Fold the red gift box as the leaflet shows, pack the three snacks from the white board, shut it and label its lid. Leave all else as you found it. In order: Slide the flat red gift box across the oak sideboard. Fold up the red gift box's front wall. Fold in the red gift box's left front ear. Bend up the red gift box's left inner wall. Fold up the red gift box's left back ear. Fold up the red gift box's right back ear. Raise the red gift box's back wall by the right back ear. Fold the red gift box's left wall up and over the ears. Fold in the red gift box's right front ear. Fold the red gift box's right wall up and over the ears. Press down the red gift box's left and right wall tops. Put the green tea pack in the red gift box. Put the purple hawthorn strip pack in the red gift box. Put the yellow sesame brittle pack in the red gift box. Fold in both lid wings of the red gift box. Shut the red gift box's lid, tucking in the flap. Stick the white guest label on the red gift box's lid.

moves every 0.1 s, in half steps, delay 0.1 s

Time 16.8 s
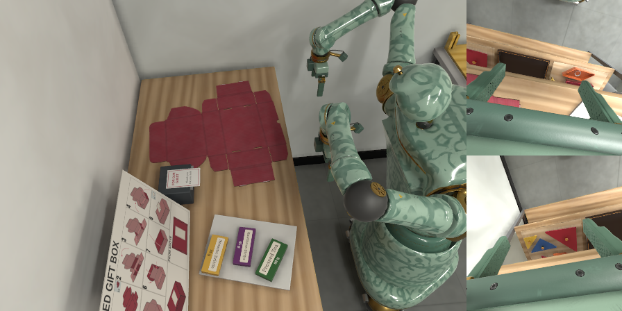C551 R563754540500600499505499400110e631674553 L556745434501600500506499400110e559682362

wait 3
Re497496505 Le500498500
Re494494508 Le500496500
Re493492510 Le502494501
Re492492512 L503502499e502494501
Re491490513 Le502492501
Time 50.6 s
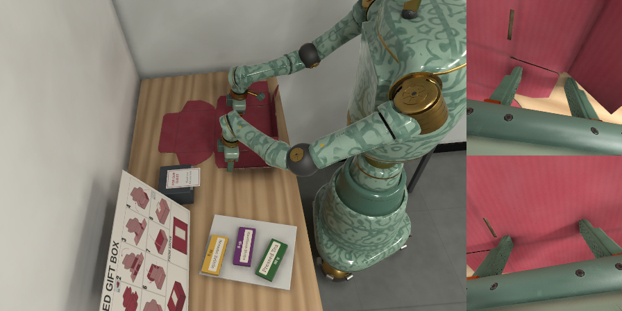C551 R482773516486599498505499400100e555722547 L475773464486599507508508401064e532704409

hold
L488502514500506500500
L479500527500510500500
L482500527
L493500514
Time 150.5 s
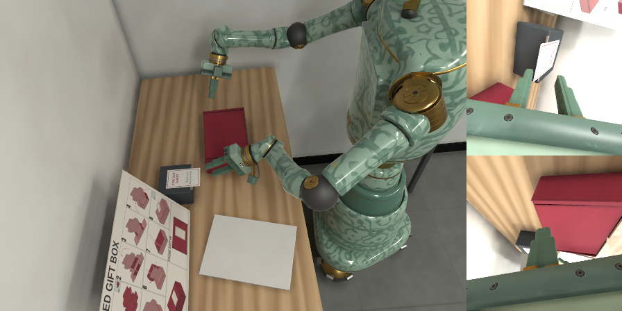C551 R460738512474581448594534507000e545706557 L460749437408540496460408498033e538698379

L462522499500502507500
L460512499
L462506499501500503500
L475500498
hold
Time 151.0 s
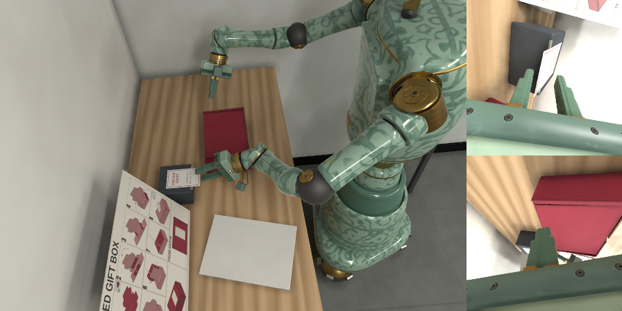C551 R460738512474581448594534507000e545706557 L450754437406534497466406499033e536700385

hold
L503500499500500500467
hold
hold
hold
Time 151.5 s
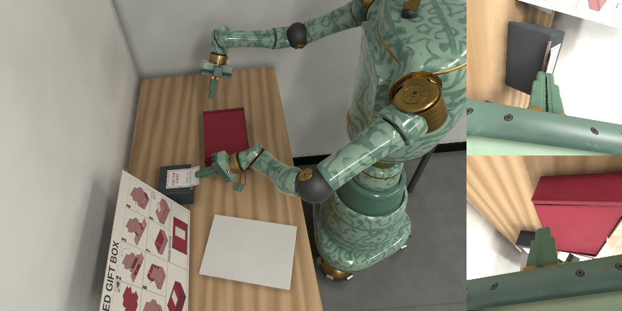C551 R460738513474581448594534507000e545706557 L449754437406534497466406498000e536700385

hold
hold
L504490501
L507472500e495480487
R500498493 L509436501499500497500e491462474
R501498484 L511408505499500494500e491452470
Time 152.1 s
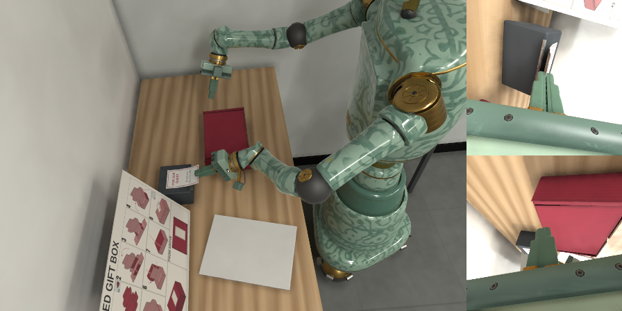C551 R460739513474581448594534507000e545706557 L449751437406534497466406498000e536698384

R500498478 L517404521499500490500e491454482
R499500480 L530424545502500487500e486468503
R500502483 L550452570501498484500e483488525
R500500483 L564476584500498483500e481506543
R499498480 L572488587500498483500e483516554
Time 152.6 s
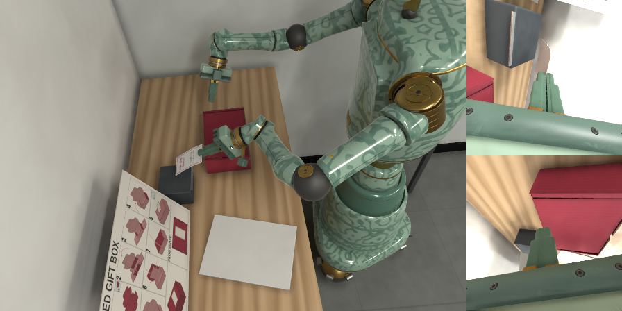C551 R460739508474582448594534507000e544706554 L455733443409542497458409498000e533690382

R499500480 L572490587501498484500e486520560
R499500480 L573488588501498484500e488522569
R498500482 L572490590502498482500e489522577
R499500480500502500500 L559496595501498484500e491522588
R499500480 L542506598500498486500e495518598
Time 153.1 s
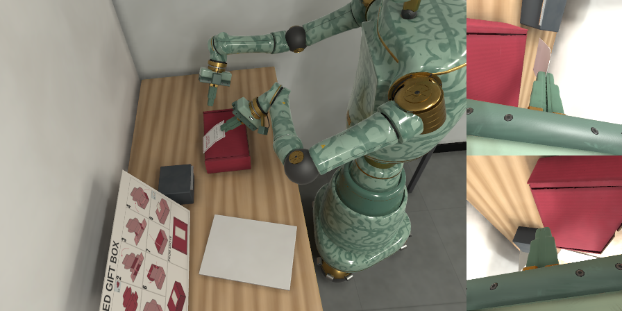C551 R459739503474581448594534507000e543706551 L475729468418557495444418497000e529695398

R501502481 L514520601501498488500e497510601
R500500483 L490528594501500491500e500500597
L486520560
R501498496 L494506523
hold
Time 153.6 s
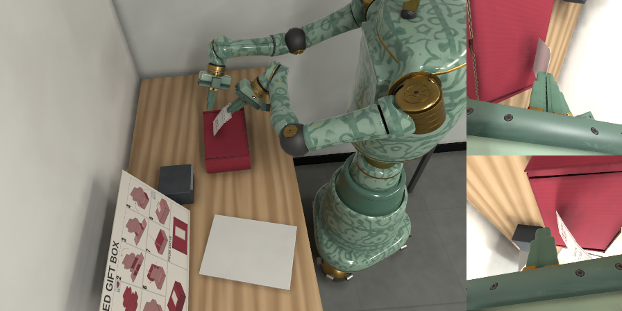C551 R459739498474581448594534506000e542706549 L478734492424564494436423496000e528697422

R501498498
hold
hold
hold
L499498497
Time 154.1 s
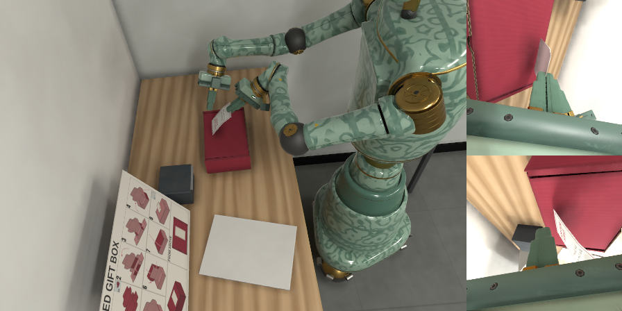C551 R459739498474581448594534506000e542706549 L478734492423564495436423496000e528697422

hold
hold
hold
R502506489 L501516498
R506512480 L502534497
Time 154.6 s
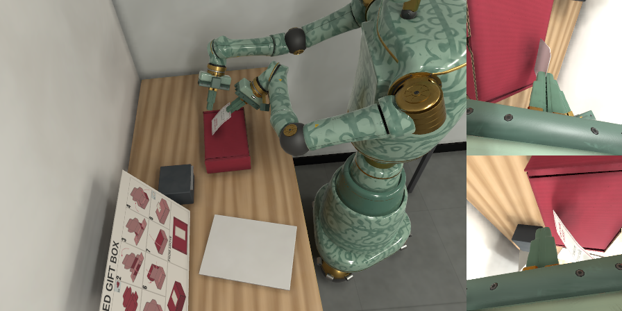C551 R459739498474581448594534506000e542706549 L478734491423564495436423496000e528697422

R508514474 L508542496
R505512475 L513540499
R505514475 L516538501
R508514474 L516538501
R507514476 L514540500
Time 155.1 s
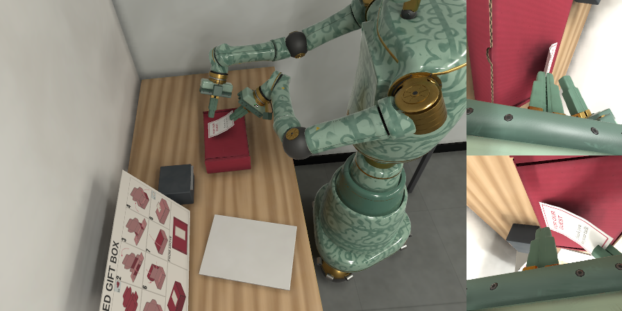C551 R460743491474581448594534506000e542708546 L480744491423564495436423496000e531701422

R507516476 L514536500
R507528476 L509522501
R507538478 L504506501e499496502
R504536486
R503528495502500501500
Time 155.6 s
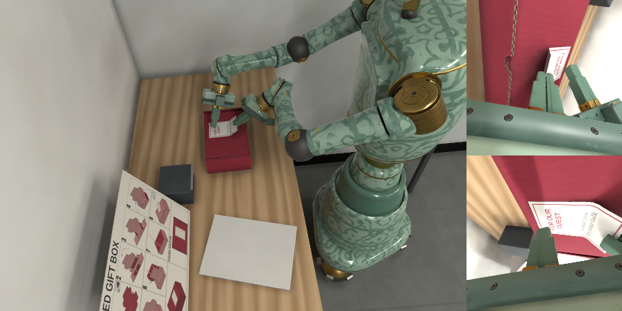C551 R462750485474581448594534506000e544710542 L482751491423564495436423496000e532704422

R503518499
R502514501
hold
hold
L502498501499500497516
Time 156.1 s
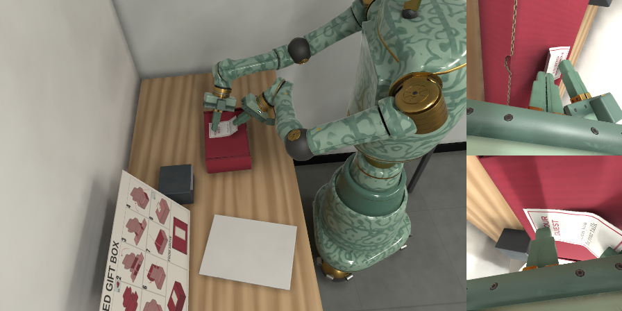C551 R462753485473581448594535506000e544711541 L482751491423564495436423496000e532703422

L502496501
L507494500
L512492501501500496500
L522482500501500491500
R502506501 L533472498501500488514
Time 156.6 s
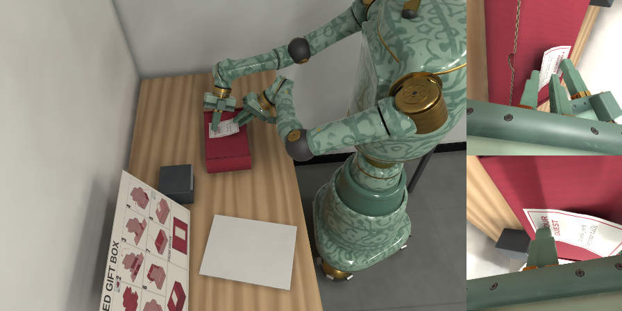C551 R462753485473581448594535506000e544711541 L484749491425566495434425496016e532704422

R502492501 L544464481501500488500
R509478501 L551458460499500490530
R529474500 L549454431499500490500e500504435
R548482501 L542456413499498490521e501496419
R542504502 L529462399499498490500
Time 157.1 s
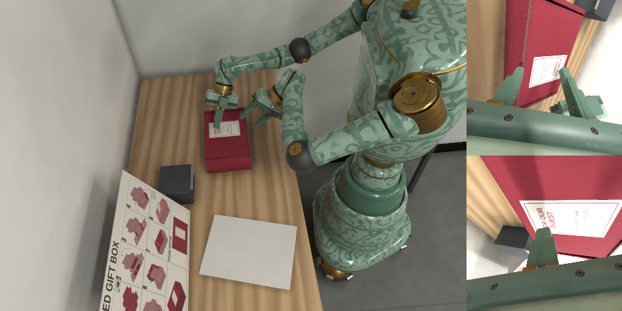C551 R466750485473582449594535506000e546713543 L496739481432573496427432496074e532705413

R525520502 L520470398500498493500
R512528501 L511480404499498494500
R504524501 L508486421
R502514501 L502494453
R502510501 L500500483500500500500
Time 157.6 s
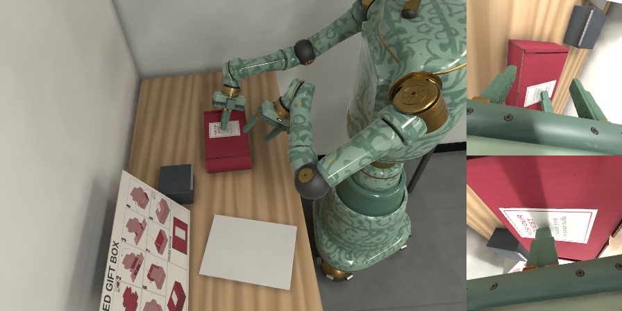C551 R471753486473581448593535506000e550717546 L501732458436577496424436495080e535702390

R507494500
R516480501 L500500500
R536476500
R551484503
R544504503
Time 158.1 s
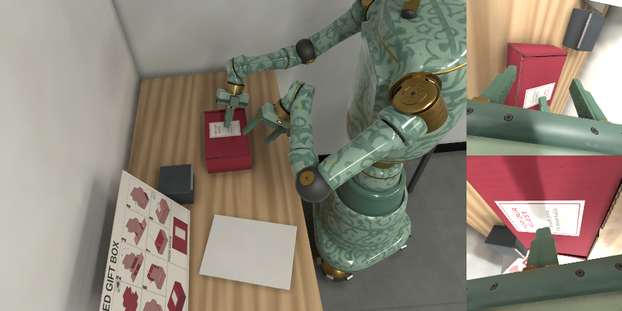C551 R476750486473581449594535506000e552718549 L500733457436577496424436495080e536702387

R526520501
R510526499
R504524501
R502514501
R502510501
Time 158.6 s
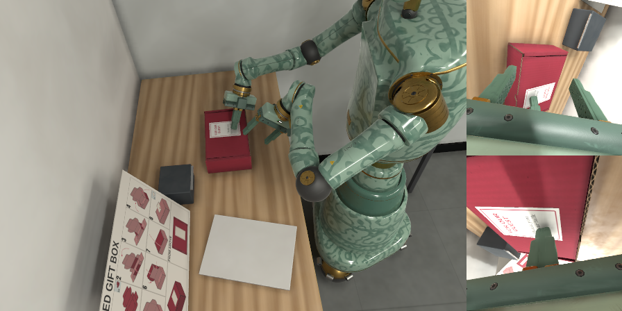C551 R480753486473581448593535505000e557722552 L500733457436576496424436495080e536702387

R502492501
R501470506501500498510
R501438527500500500508
R504420555500500500535e491476542
R504428580e498476554
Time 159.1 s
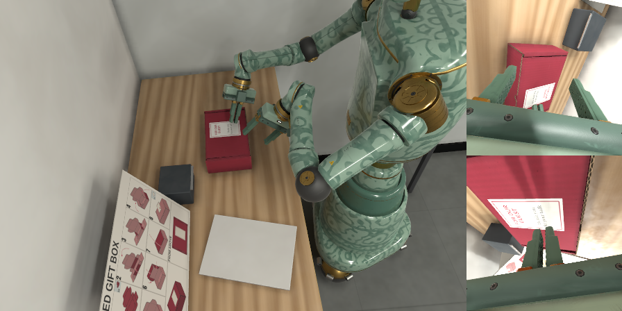C551 R480745490473581448594535505007e556720554 L500733457436577496424436495080e536702387

R501442595500498500540e505474561
R500452601500498500539e510472564
R500458597e510472560
R502474562
R500490522
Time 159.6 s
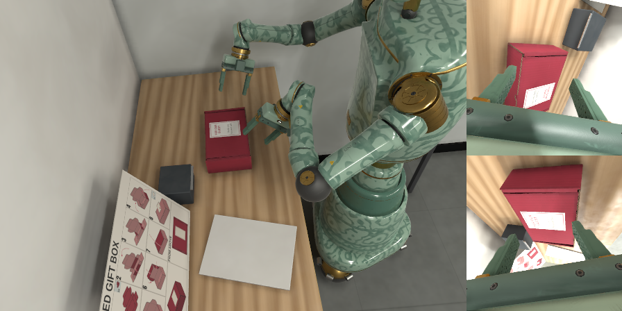C551 R481732514473581449594535506080e557714570 L500733457436577496424436495080e536702387

hold
hold
hold
hold
hold
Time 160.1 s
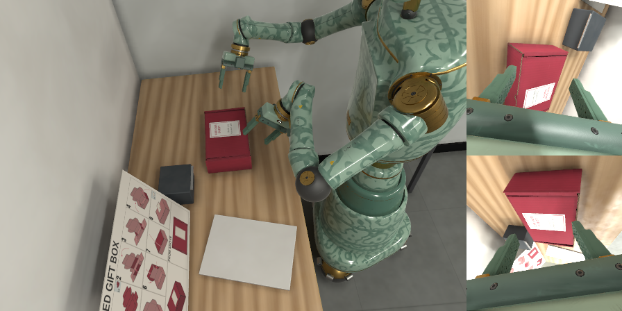C551 R480732515473581448594535506080e557713572 L500733457436577496424436495080e536702387

hold
hold
R502498501
hold
hold
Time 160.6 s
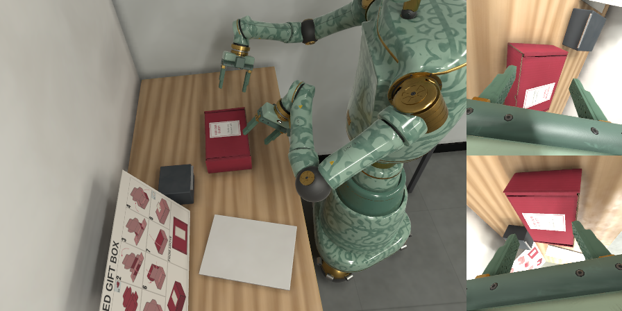C551 R480732515473581448594535506080e557713572 L500733457436577496424436495080e536702387

hold
hold
hold
hold
hold
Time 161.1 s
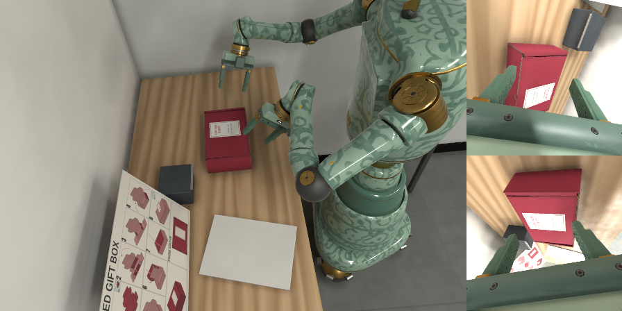C551 R480732515473581448594535506080e557713572 L500733457436577496424436495080e536702387

done
